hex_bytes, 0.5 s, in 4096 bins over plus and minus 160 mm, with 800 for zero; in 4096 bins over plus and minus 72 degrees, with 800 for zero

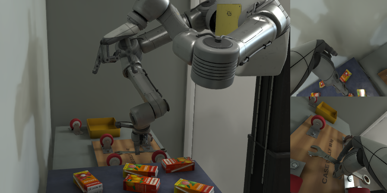R -20 583 1422, -1 100 9, 3 -9 100, 3, tips 18 38 122, 19 65 123, 7 49 68, -11 46 60. L -90 193 1123, 0 100 0, 98 0 20, 73, tips 9 10 133, 16 -110 135, 7 -47 80, -11 -43 72. Base. Camera 1445, 0 24 97, 100 -2 0

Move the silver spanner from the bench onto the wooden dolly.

7F47F987E8018057E9FFF8008008008008008008008008008008008008008008008008008004CC800800800800800800800800800800800800800800800
